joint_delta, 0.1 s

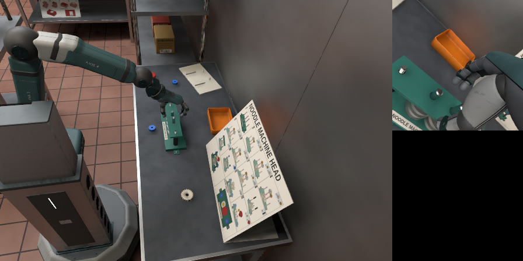R joints 90 4 115 24 0, 73 -503 116, 0 0 -100, -1 -100 0, 58, tips 15 10 124, 24 83 125, 6 83 125. Torso joints 505. Base. Camera -718 -392 883, 65 -18 -73, -19 -98 7

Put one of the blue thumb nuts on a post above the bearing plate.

R494472474554501501t500501500i500499500m500500500 B500500500
